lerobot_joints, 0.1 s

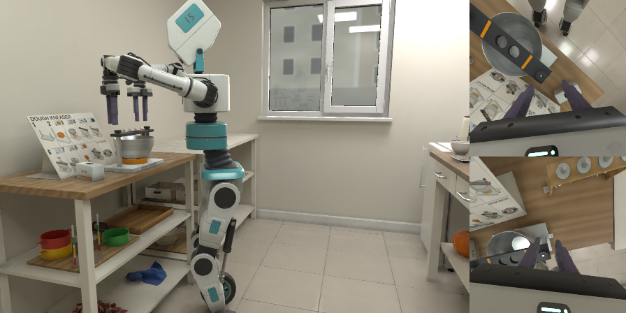R joints 138 52 -121 117 -61 86 103, 375 -233 1090, 0 1 -100, -73 -68 0, 40. L joints 109 21 -90 88 -73 97 -88, 459 64 1094, 0 0 -100, -40 91 0, 74. Torso joints 389. Base. Camera 109 1724 1189, -12 -98 -16, -99 12 0
{"right_j1.pos": 138.3, "right_j2.pos": 51.9, "right_j3.pos": -121.1, "right_j4.pos": 117.0, "right_j5.pos": -60.7, "right_j6.pos": 85.8, "right_j7.pos": 103.0, "right_grip.pos": 31, "left_j1.pos": 108.5, "left_j2.pos": 21.0, "left_j3.pos": -89.7, "left_j4.pos": 88.1, "left_j5.pos": -72.9, "left_j6.pos": 97.1, "left_j7.pos": -87.9, "left_grip.pos": 58, "t1.pos": 389.2, "forward.pos": 0.0, "left.pos": 0.0, "turn_left.pos": 0.0}

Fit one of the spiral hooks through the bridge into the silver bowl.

{"right_j1.pos": 134.9, "right_j2.pos": 54.9, "right_j3.pos": -121.9, "right_j4.pos": 108.9, "right_j5.pos": -65.1, "right_j6.pos": 88.8, "right_j7.pos": 86.9, "right_grip.pos": 31, "left_j1.pos": 108.4, "left_j2.pos": 23.6, "left_j3.pos": -91.8, "left_j4.pos": 87.6, "left_j5.pos": -73.4, "left_j6.pos": 96.0, "left_j7.pos": -72.5, "left_grip.pos": 58, "t1.pos": 389.1, "forward.pos": 0.0, "left.pos": 0.0, "turn_left.pos": 0.0}
